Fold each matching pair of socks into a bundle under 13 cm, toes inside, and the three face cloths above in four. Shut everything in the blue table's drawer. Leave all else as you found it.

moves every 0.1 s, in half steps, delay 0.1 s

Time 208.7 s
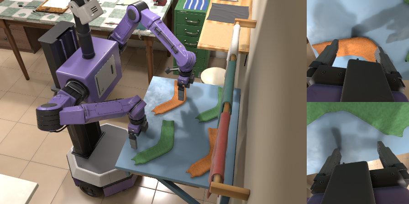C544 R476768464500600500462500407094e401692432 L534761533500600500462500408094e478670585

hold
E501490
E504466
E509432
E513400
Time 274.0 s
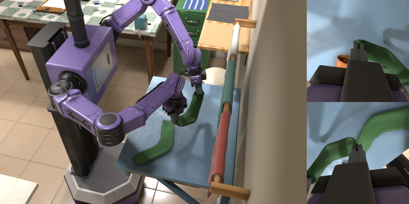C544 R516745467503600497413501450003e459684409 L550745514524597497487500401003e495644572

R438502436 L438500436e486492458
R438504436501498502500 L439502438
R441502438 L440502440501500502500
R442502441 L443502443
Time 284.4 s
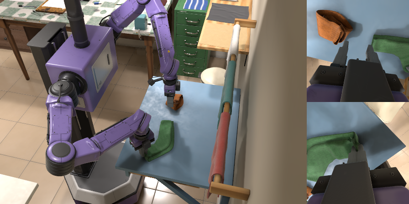C544 R482766443500600500416500446004e420694388 L515751506504600500488500401047e492641567

R516462512
R518466514498498501500
R521470517498496501500
R524472520500492500500e533496507
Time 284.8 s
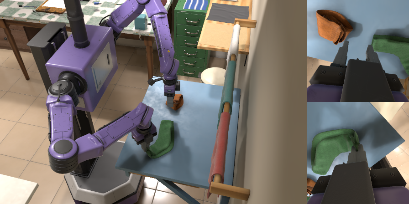C544 R484759445500600500416500446004e423692389 L515751506504600500488500401047e492641567

R529474523500490500500 Le505504505
R530478525500486500500
R532484524500486500500
R530494525500484500500
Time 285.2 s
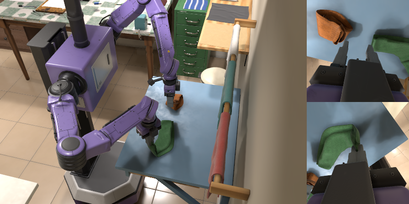C544 R490755449500600500420500440004e429691390 L515751506504600500488500401047e492642567

R530502525500484500500
R530508525500484500500
R530512525500482500500
R528516525500482500500
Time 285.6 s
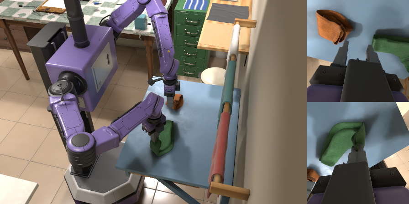C544 R495755454500600500426500433004e437690393 L515751506504600500488500401047e492642568

R524518525500482500500
R521522521501484498500
R518526520501484498500
R516532518500484500500
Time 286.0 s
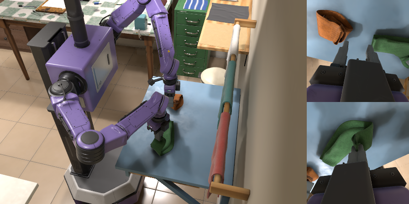C544 R499759458500600500433500425004e443692396 L515751506504600500488500401047e492642568

R515534517500486500500e520524513
R513532515500488500500
R510528512499490498500
R504518507
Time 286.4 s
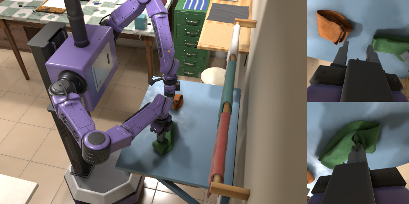C544 R502765461500600500440500420004e447695399 L515751506504600500488500401047e492641567

R501508504500496500500
hold
hold
hold
R504500505500500500510
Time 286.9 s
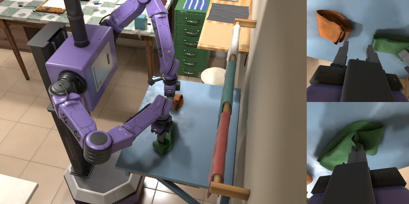C544 R502766461500600500442500419004e448696399 L515751506504600500488500401047e492641567

R507500510500500500522
R508500514
R508500514
R509500516
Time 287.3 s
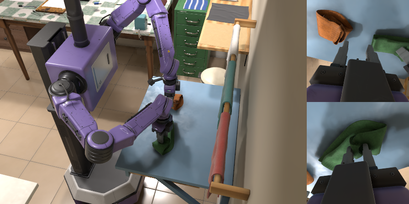C544 R503766463500600500442500419026e449696400 L515751506504600500488500401047e492641567

R509498518
R510496520
R508494521
R508494521e513506511
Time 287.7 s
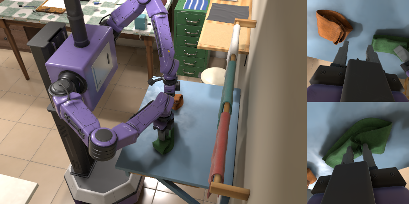C544 R505766466500600500442500419026e452696403 L515751506504600500488500401047e492641567

R508494521e513504511
R506496515
hold
hold
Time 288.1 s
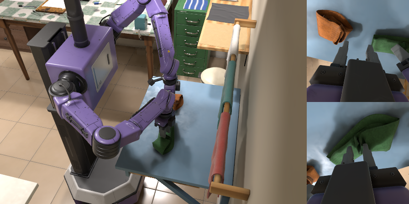C544 R506765469500600500442500419026e455696405 L515751506504600500488500401047e492642567

hold
hold
R499488498
R501476496
R500464494
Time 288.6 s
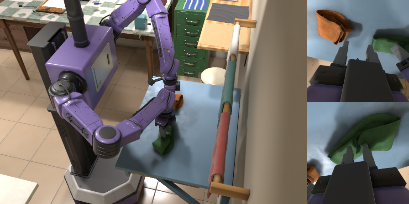C544 R506765470500600500442500419026e455696405 L515751506504600500488500401047e492642568

R500460492
R499458490
R499458488e489486491
R495462483
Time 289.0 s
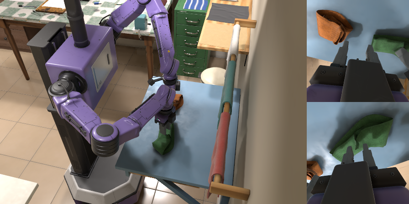C544 R506758468500600500442500419026e454692404 L515751506504600500488500401047e492642567

R491466474499498498500
R486468458497494497500
R482468445497492497503
R478468429496490495500
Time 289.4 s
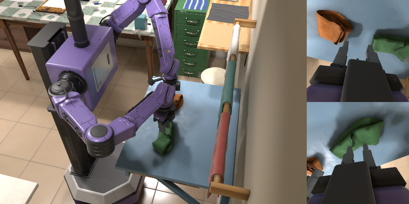C544 R505751464501600500443500418026e450689401 L515751506503600499488500401047e492642568

R473468420496490495503e429496462
R469470411496488493500e413502458 L498504494
R468470407494486493500e413504464 L497508488498500501497
R466472401494486493500e406502468 L492514477499498502500
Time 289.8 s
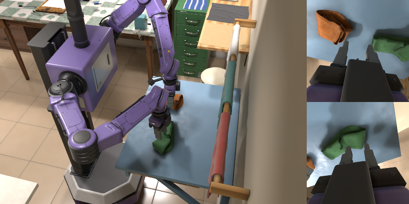C544 R501746450505600498448501414033e437688393 L515751506504600499488500401047e492642568

R466474401494486493504e403504473 L489522468497498503500
R467476403496486493500e403508480 L487526460
R467476405496486493500 L486530456497498503497
R469478411496488493500 L483530455497498503500
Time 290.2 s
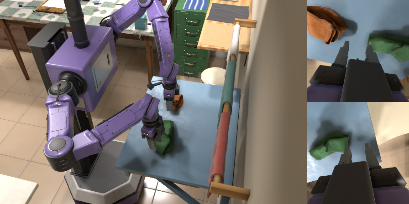C544 R495741433511599496456501410037e419689388 L513754501502600498489498401044e494645563

R472480421494490493503 L484530457497500503500
R478482436496492495500 L487524462497500503500
R483486449497492497500 L491520469
R489492468 L495512483
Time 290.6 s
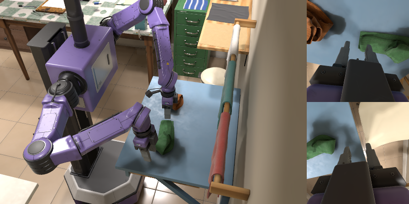C544 R490737418515599494463501407040e405690387 L510760493500600497490497401041e495649556

R496496485 L498506492498500501500
hold
hold
hold
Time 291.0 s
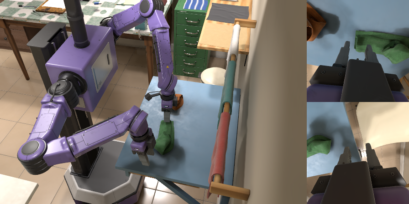C544 R488736414516599494465500406040e401690387 L510761491499600496490496401041e495650554

hold
hold
L498512499
L497526497
L496536495
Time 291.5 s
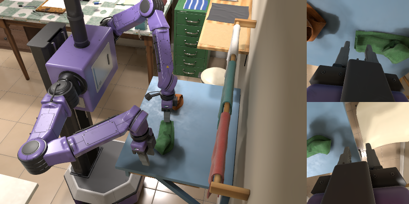C544 R489736414516599494465500406040e402690387 L510761491499600496490496401041e495650554

L496534495
L497528497
L498522499
L500516500
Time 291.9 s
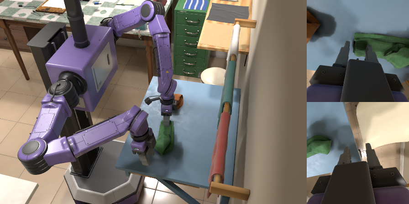C544 R489736414516599494465500406040e402690387 L509768490499600496490496401041e496654550

L500512500
L500508500
hold
hold
